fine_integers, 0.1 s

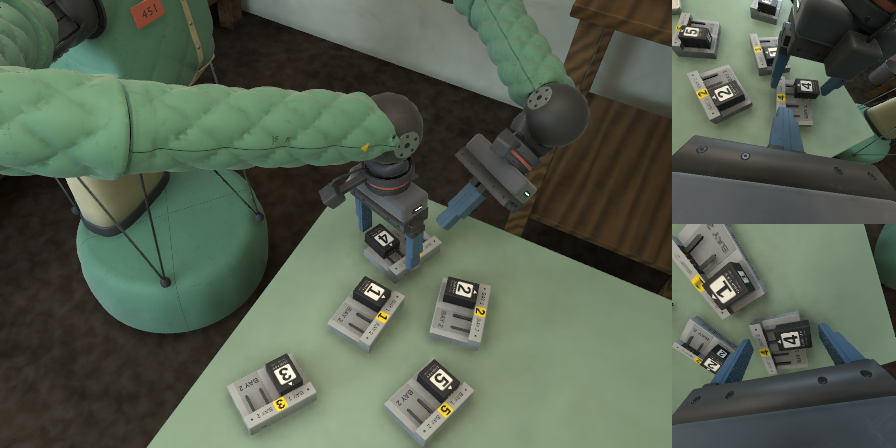R 727 -260 39, 11 -6 -99, -91 41 -12, 92. L 796 -208 69, -43 -64 -64, -83 56 0, 0. Camera 897 -807 795, -26 56 -78, 90 44 1
72711,-26006,3914,-16697,25817,-1661,9197,79591,-20807,6938,10900,-20463,5088,0

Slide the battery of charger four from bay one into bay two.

73320,-26221,3820,-17038,26344,-40,9197,79772,-20556,7134,10898,-20463,5080,0
